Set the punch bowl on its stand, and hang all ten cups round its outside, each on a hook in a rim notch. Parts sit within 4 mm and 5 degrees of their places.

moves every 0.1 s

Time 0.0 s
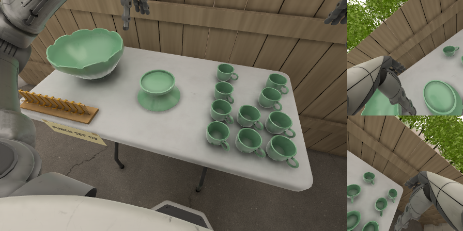C553 R602545350500600500531500595103t509490633i525612635m507613635r489613631e643530263 L471551385500600500470500405104t509510633i525388635m507387635r489387631e393551338 E517553

R500499499 L500499499
R500498499 L500497499
R500493499e499495502 L500493499e501495501
R499487498e499489502 L499488499e501489500
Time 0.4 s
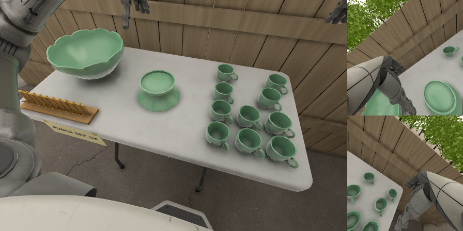C553 R602544350500600500531501595103t509490633i525612635m507613635r489613631e643530263 L472551385500600500470500405104t509510633i525388635m507387635r489387631e394551338 E517553

R499482498e500484502 L499482498e501484500
R499478499e499480502 L499477498e502480501
R500473499e498478503 L500473499e503478502
R500475499e499480503 L500475499e503479502
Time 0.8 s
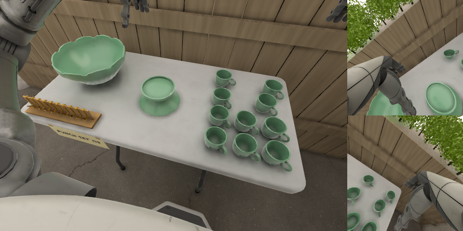C553 R602543350500600500531500595103t509490633i525612635m507613635r489613631e643530263 L471549385500600500470500405104t509510633i525388635m507387635r489387631e394551338 E517553

R500478499e499480502 L500479499e502480501
R500480499e499481501 L500480499e502482500
R500482498e499484502 L500482499e502484501
R500482499e500485502 L500482498e501484501
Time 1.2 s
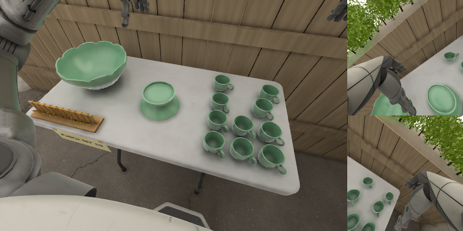C553 R602543350500600500531501595103t509490633i525612635m507613635r489613631e643530263 L472549385500600500470500405104t509510633i525388635m507387635r489387631e394550338 E517553

R500480499e500482502 L500480498e501482501
R499477499e499478502 L499476499e502479501
R499478498e499479502 L499478499e501480501
R500479498e499481502 L500479499e501481501
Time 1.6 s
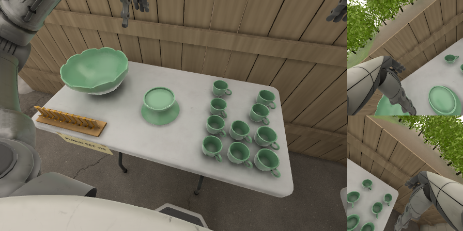C553 R602543350500600500531501595103t509490633i525612635m507613635r489613631e643530263 L471550385500600500470500405104t509510633i525388635m507387635r489387631e394551338 E517553

R500481499e499483502 L500481499e501482501
R500482499e499484502 L500482499e502484501
R500483499e500485502 L500483498e502485501
R500480499e500482502 L500480498e501482501
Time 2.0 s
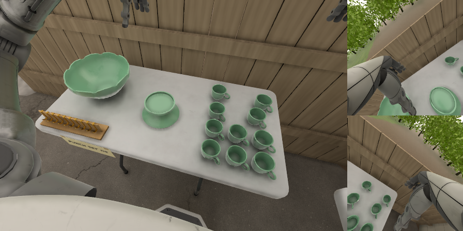C553 R602543350500600500531501595103t509490633i525612635m507613635r489613631e643530263 L471550385500600500470500405104t509510633i525388635m507387635r489387631e394551338 E517553

R499477498e499479502 L499477499e501479501
R499479498e499481502 L499480499e501481501
R499482499e499483502 L500482498e502484501
R500485499e500485502 L500484499e501485501
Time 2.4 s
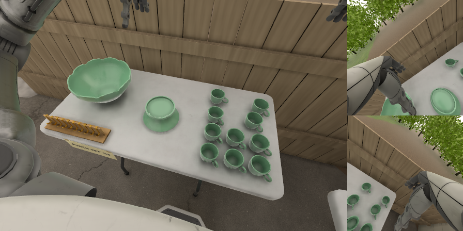C553 R602543350500600500531500595103t509490633i525612635m507613635r489613631e643529263 L471550385500600500470500405104t509510633i525388635m507387635r489387631e394550338 E517553

R500489499e501488501 L500489499e500488500
hold
hold
hold
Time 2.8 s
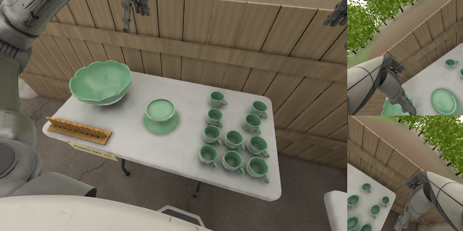C553 R602546350500600500531500595103t509490633i525612635m507613635r489613631e643531263 L472552385500600500470500405104t509510633i525388635m507387635r489387631e393551338 E517553

hold
hold
hold
B501505502
B503514506
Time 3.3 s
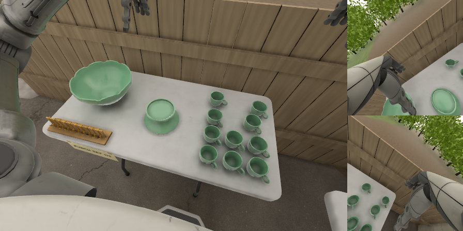C553 R602545350499600500531500595103t509490633i525612635m507613635r489613631e642530263 L471552385500600500470500405104t509510633i525388635m507387635r489387631e393551338 E517553

B504524510
B506533514
B507542518
B509550521
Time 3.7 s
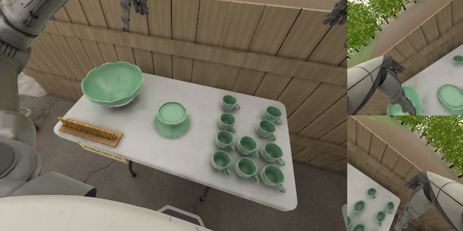C553 R602545350499600500531500595103t509490633i525612635m507613635r489613631e642530264 L471552385500600500470500405104t509510633i525388635m507387635r489387631e392551338 E517553

B510556523
B510561525
B510564527
B511567529
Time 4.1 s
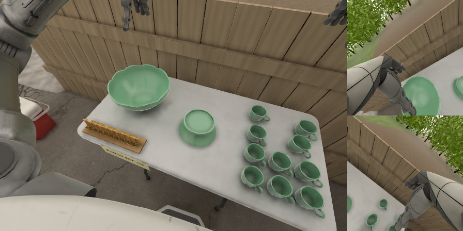C553 R602546350499600500531501595103t509490633i525612635m507613635r489613631e642530263 L471552385500600500470500405104t509510633i525388635m507387635r489387631e393551338 E517553

B511568529
B511567528
B511564527
B510560526
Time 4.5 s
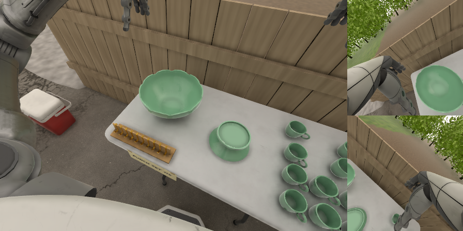C553 R602545350500600500531501595103t509490633i525612635m507613635r489613631e644530262 L472552385500600500470500405104t509510633i525388635m507387635r489387631e394551337 E517553

B509555524
B508549521
B508541517
B506532514
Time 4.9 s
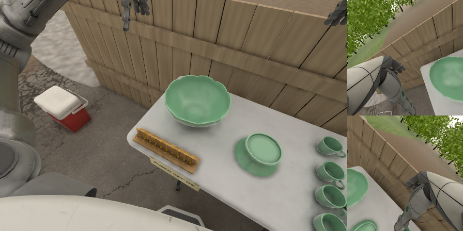C553 R602545350500600499531500595103t509490633i525612635m507613635r489613631e644530262 L472552385500600500470500405104t509510633i525388635m507387635r489387631e395551337 E517553

B504523510
B502513506
hold
hold
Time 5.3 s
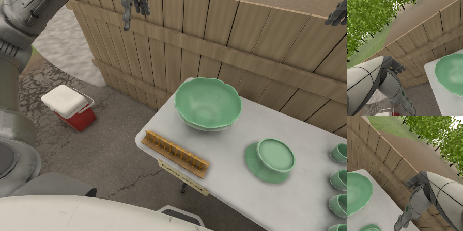C553 R603545350500600499531501595103t509490633i525612635m507613635r489613631e644530262 L472552385500600500470500405104t509510633i525388635m507387635r489387631e395551337 E517553

L502498498
hold
hold
hold
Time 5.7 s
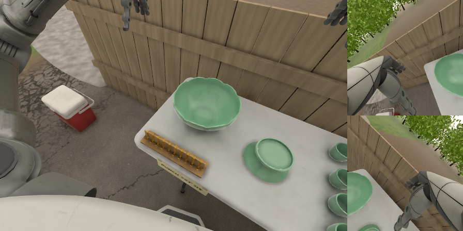C553 R602545350499600500531501595103t509490633i525612635m507613635r489613631e643530263 L471552385500600500470500405104t509510633i525388635m507387635r489387631e393551338 E517553

hold
hold
hold
hold
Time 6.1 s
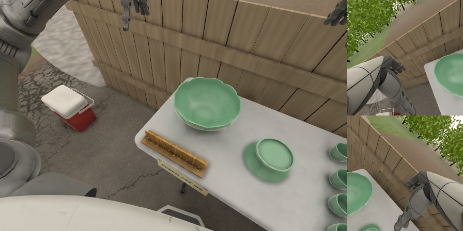C553 R602545350500600500531500595103t509490633i525612635m507613635r489613631e643530263 L471552385500600500470500405104t509510633i525388635m507387635r489387631e393551338 E517553

E495500
E474499
E443498
E413497
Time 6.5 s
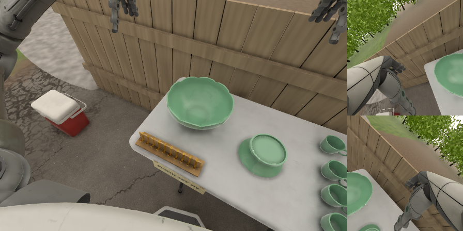C553 R591545359500600500522500598103t509490633i525612635m507613635r489613631e640530276 L457552382500600500479500402104t509510633i525388635m507387635r489387631e384551328 E512553

E397497
E402497
E427498
hold
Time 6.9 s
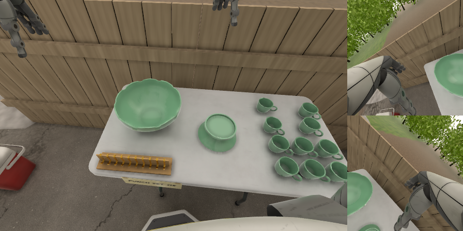C552 R533546385500600499481500598103t509490633i525612635m507613635r489613631e610531328 L401552353500600500519500402104t509510633i525388635m507387635r489387631e355552274 E489552

hold
hold
hold
hold
hold
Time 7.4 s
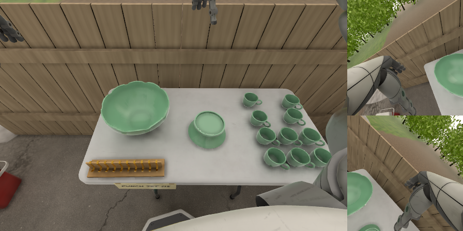C552 R523546387500600499475500597103t509490633i525612635m507613635r489613631e604531335 L394552346500600500525500403104t509510633i525388635m507387635r489387631e353552265 E485552

hold
R497505501500501500500t500503501i500497501m500497500r500497500 L503505500500502500500t500497501i500503501m500503500r500504500e499499498
R492512504500503500500t501507501i500493501m500493500r500493500 L506513502500504499500t501493501i500507501m500507500r500507500e497497493
R485523509499505500500t501510500i500490500m500490500r500490500 L509524504500507499500t502490500i500510500m500510500r500510500e499506496
